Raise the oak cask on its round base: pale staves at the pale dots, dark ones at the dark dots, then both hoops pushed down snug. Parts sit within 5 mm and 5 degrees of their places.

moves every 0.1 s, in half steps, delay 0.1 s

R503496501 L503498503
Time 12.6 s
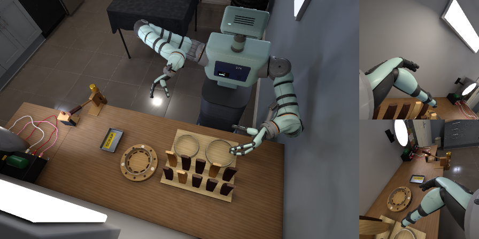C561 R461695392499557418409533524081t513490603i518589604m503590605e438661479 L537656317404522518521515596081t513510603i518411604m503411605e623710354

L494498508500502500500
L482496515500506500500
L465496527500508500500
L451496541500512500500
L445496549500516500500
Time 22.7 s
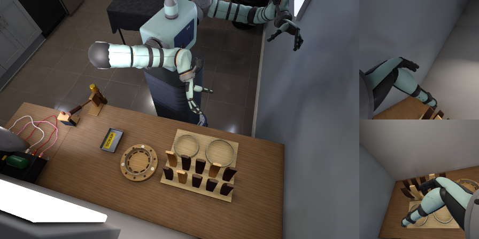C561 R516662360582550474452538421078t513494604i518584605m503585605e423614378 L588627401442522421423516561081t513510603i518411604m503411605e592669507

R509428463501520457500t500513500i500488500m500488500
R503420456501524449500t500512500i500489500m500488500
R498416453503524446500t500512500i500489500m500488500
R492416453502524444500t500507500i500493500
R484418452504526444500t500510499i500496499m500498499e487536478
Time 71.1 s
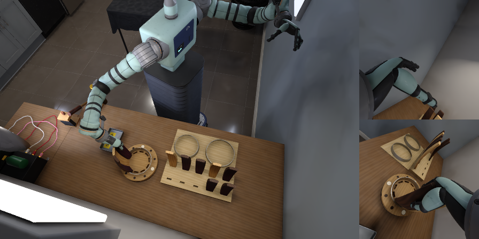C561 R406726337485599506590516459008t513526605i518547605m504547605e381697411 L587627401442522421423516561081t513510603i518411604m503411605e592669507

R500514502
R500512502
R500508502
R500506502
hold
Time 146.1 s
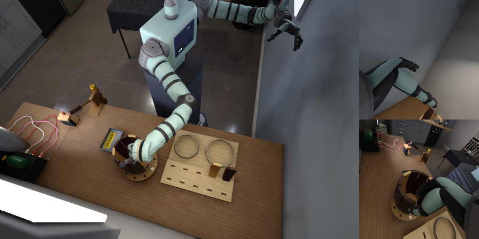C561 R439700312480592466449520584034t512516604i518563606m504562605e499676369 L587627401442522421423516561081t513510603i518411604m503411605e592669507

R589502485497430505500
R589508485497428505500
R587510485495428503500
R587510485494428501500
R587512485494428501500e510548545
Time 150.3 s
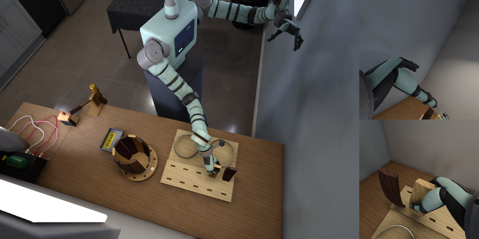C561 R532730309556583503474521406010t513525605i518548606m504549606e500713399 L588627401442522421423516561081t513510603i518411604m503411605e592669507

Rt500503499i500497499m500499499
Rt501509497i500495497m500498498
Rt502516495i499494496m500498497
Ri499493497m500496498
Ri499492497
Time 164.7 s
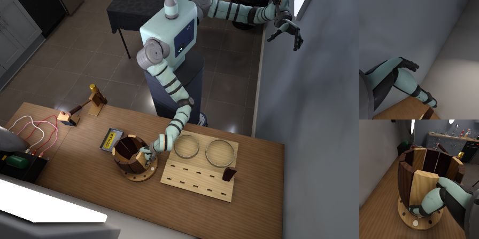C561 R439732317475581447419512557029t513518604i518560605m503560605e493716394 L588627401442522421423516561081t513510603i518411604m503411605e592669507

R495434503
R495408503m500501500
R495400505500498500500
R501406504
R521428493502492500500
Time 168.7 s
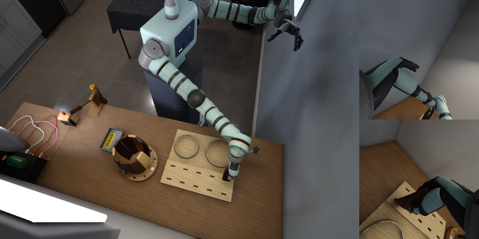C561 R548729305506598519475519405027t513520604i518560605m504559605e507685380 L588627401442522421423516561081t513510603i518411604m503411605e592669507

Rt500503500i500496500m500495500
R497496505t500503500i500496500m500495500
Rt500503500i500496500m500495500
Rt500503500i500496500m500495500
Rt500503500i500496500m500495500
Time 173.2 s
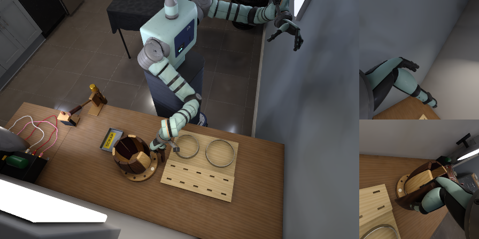C561 R458716328516599504403516483008t514525604i519545605m503546605e500706388 L588627401442522421423516561081t513510603i518411604m503411605e592669507

R437502520
R460500515
R479500509
hold
hold
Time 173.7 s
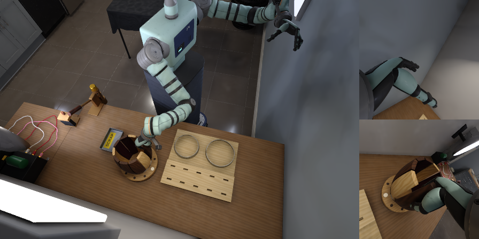C561 R445717332515599504402516486008t514525604i519545605m503546605e495709386 L587627401442522421423516561081t513510603i518411604m503411605e592669507

hold
R494498501500498500500
R488500501498498500500
R484502499498498500500
R483506497498498498500
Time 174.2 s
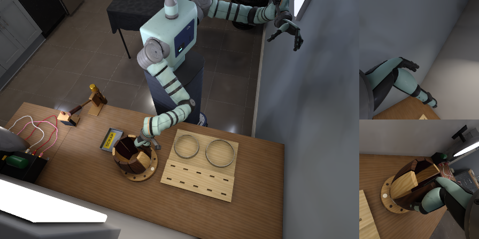C561 R444718331515599504402515485008t514525604i519545605m503546605e494710386 L588627401442522421423516561081t513510603i518411604m503411605e592669507

R490512500498498498500
R495516503
R498516502
R500514502
R498508502
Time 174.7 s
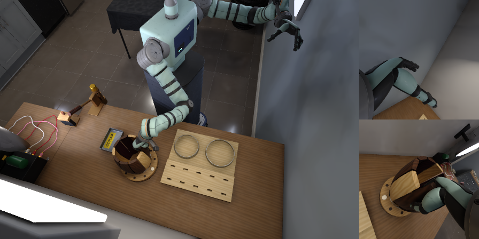C561 R442722331516599503403516483008t514525604i519545605m503546605e492713388 L588627401442522421423516561081t513510603i518411604m503411605e592669507

R498506502
R498504502
R498502502
R498502502
R498502502
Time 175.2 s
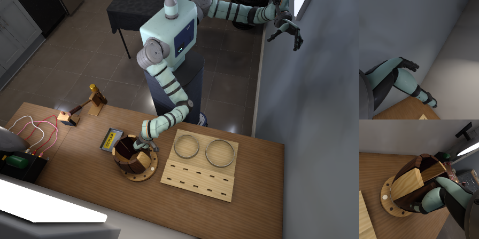C561 R442725331516599503403516483008t514525604i519545605m503546605e492713389 L588627401442522421423516561081t513510603i518411604m503411605e592669507

hold
R499498504
hold
hold
R500504502
R500510502
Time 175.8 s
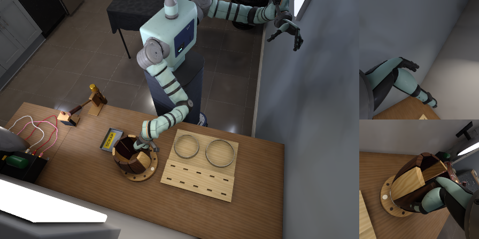C561 R442726331516599503403516483008t514525604i519545605m503546605e492714389 L588627401442522421423516561081t513510603i518411604m503411605e592669507

R498512502t501512497i498491496
R498512502
R498508502
R498502502t501510497i499493497m501496498
Rt500503499i500498499m500499499
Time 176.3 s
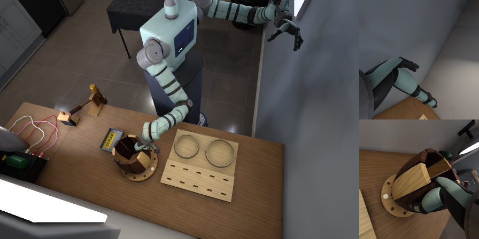C561 R442729331516599503403516483008t513524604i517545605m503545605e491716391 L588627401442522421423516561081t513510603i518411604m503411605e592669507

Rt500499500i501501500m500501500
Rt500499500i501501500m499502500
Rt500498500i501502500m500502500
Rt500498500i500502500m500503500
Rt500495500i500507500m500507500
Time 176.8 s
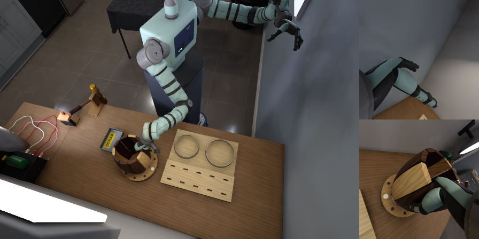C561 R442729331516599503403516483014t513522604i518548605m503548605e491716391 L588627401442522421423516561081t513510603i518411604m503411605e592669507

Rt500493500i500513500m500512500
Rt500495500
Rt500499500
hold
hold
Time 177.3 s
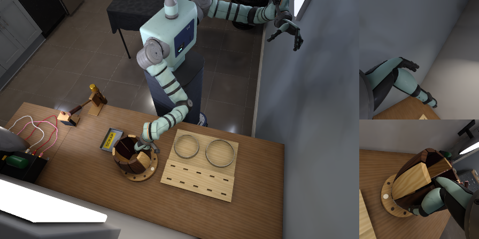C561 R442729331516599503403516483030t513518604i518561605m503560605e491716391 L588627401442522421423516561081t513510603i518411604m503411605e592669507

Rm500501500
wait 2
R497476503
R494450501
R494422501e506466462
R496404501e506456454
R505414503500498502500
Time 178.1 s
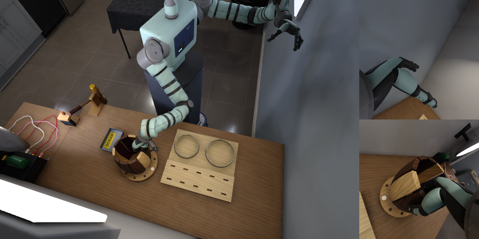C561 R441717331516599503403516483030t513518604i518561605m503561605e493708383 L588627401442522421423516561081t513510603i518411604m503411605e592669507

R522438508500494502500
R554468513499482506500
R583494517497468513500t500503500i500497500m500498500
R597514522494454518500t500505500i500495500m500496500
R601524523490444519500e496568595
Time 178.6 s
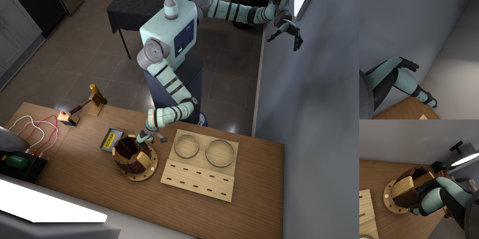C561 R455707333507600503407508465028t513519604i518559605m503560605e500710393 L587627401442522421423516561081t513510603i518411604m503411605e592669507

R599530524488440519500t500502500i500499500m501500500e462580592
R593538525485440517500t500506499i499496499m500499500e438582583
R589548526483438516500t500501500i500499500m500500501e415578573
R585554527483438514500t500505499i500496499m500498500e392572558
R582558528482438510500t500499500i500501500e369560536
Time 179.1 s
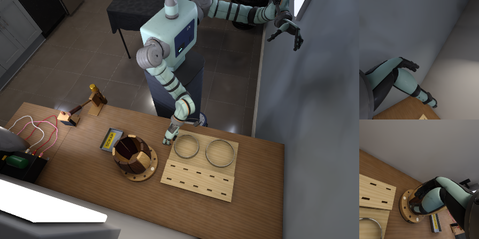C561 R481718339490599487441484421019t513524604i518555605m503557605e480732415 L588627401442522421423516561081t513510603i518411604m503411605e592669507

R578566530479438507500e349546512
R573570534478438505500i500502501m500499500e338528488
R567574537480436502500e347508473
R565576537480436500500e366490467
R567574537479436496500e386476455
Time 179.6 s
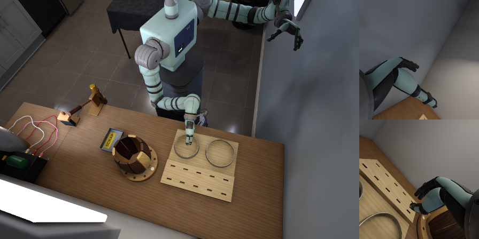C561 R503736347497592462496462408020t513524604i518556606m504556605e441738412 L588627401442522421423516561081t513510603i518411604m503411605e592669507

R570566538478436494500e410466444
R570562540480438492500e438464438
R572560540482446492500e472470445
R570558538486456491500
R553548529492470493500
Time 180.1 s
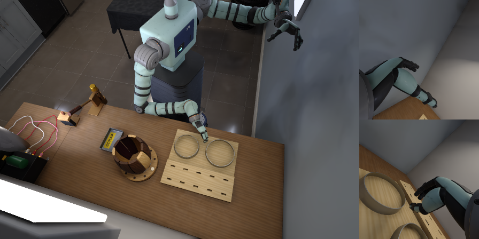C561 R524754357526583450539444427020t513524604i518556606m504556605e429731399 L588627401442522421423516561081t513510603i518411604m503411605e592669507

R533538520497486497500
R514520509
R503504503
hold
hold
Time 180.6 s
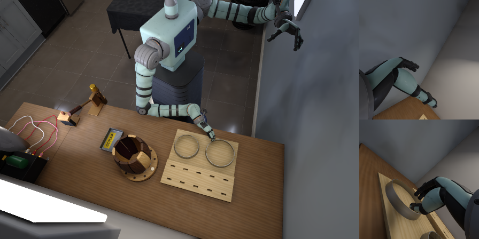C561 R531761361532581451545441433020t513524604i518556606m504556605e431731399 L588627401442522421423516561081t513510603i518411604m503411605e592669507

hold
hold
hold
R498498498
hold
hold
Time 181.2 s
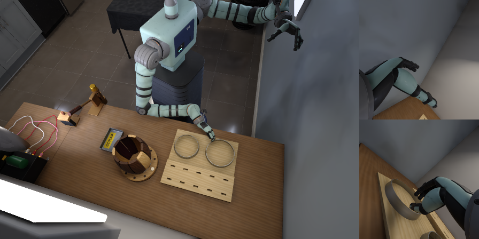C561 R530761360532581451545441433020t513524604i518556606m504556605e431731398 L588627401442522421423516561081t513510603i518411604m503411605e592669507

hold
R502520500
R503544497502498500500t500501501i500498500m500498500
R503544497t500504500i500496499m500499500e511502496
R502534500500500500500t500501500i500498500m500498500e512502497
R498518500
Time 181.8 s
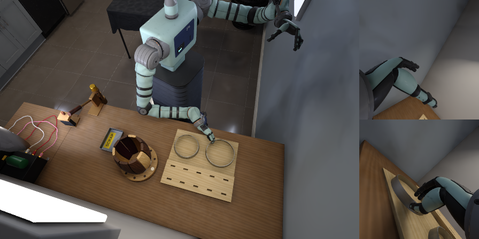C561 R531770360533581451545441433016t513525604i518553605m504555605e433732399 L588627401442522421423516561081t513510603i518411604m503411605e592669507

hold
R498500502t499498501
Rt499499501i500496500m500498500
Rt499501501i500494500m500495500
Rt500502501i500494500
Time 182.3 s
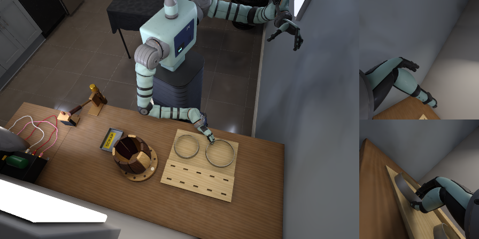C561 R531771360533581451545441433011t513528604i518551606m504552605e433732399 L588627401442522421423516561081t513510603i518411604m503411605e592669507

Rt500503500i500498499m500495500
Rt500504500i500499499m500495500
R498498500t500504500m500495500
Rt499502500
Rt500505498i499494498m500498498
Rt501513494i499489496m500496497
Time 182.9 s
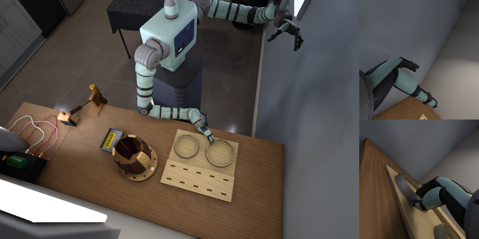C561 R531771360533581451545441433004t513532605i518550605m503547606e433732399 L588627401442522421423516561081t513510603i518411604m503411605e592669507

Rt502515493i499488495m500495496
Ri500490496
R498488502t502515494i500490496m500495497
R500480502
R500472502m501494498
R498462502
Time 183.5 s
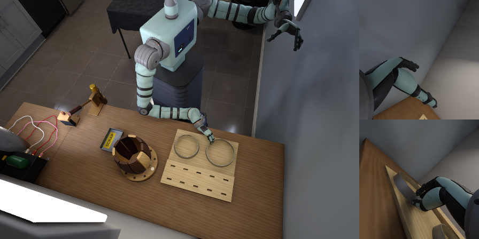C561 R531769360532581452545442432001t512534603i518547604m503547605e433732399 L588627401442522421423516561081t513510603i518411604m503411605e592669507

R498458502t503517493i498489496m501493496
R498458502m500492496
R498464502
R498472502e500496490
R500484502
